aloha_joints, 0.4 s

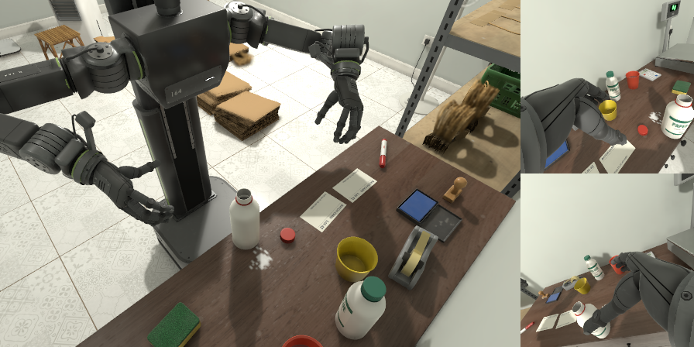R joints 75 101 -72 128 -76 22 -114, 461 -285 1091, 28 86 -42, 94 -33 -5, 81, tips 13 -18 98, 18 100 97, 3 102 97, -10 102 95, -24 98 78. L joints 72 42 -50 105 75 -69 46, 554 79 1087, -5 -49 -87, -95 30 -11, 70, tips 13 2 105, 17 -80 107, 3 -82 105, -10 -82 102, -23 -82 89. Torso joints 681. Camera 862 -411 1536, -50 46 -73, 67 74 1
[1.257, 0.739, -0.876, 1.830, 1.317, -1.203, 0.804, 0.86, 0.013, 0.002, 0.105, 0.017, -0.080, 0.107, 0.003, -0.082, 0.105, -0.010, -0.082, 0.102, -0.023, -0.082, 0.089, 1.305, 1.756, -1.265, 2.230, -1.332, 0.388, -1.988, 1.00, 0.013, -0.018, 0.098, 0.018, 0.100, 0.097, 0.003, 0.102, 0.097, -0.010, 0.102, 0.095, -0.024, 0.098, 0.078, 0.681]

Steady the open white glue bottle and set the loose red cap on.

[1.362, 0.546, -1.146, 1.705, 1.181, -1.205, 0.663, 0.80, 0.013, -0.009, 0.106, 0.017, -0.082, 0.107, 0.003, -0.077, 0.105, -0.010, -0.079, 0.102, -0.023, -0.080, 0.090, 1.274, 1.538, -1.416, 2.041, -0.807, 0.328, -2.698, 1.00, 0.013, -0.013, 0.101, 0.017, 0.093, 0.101, 0.003, 0.097, 0.099, -0.010, 0.099, 0.097, -0.024, 0.096, 0.080, 0.682]
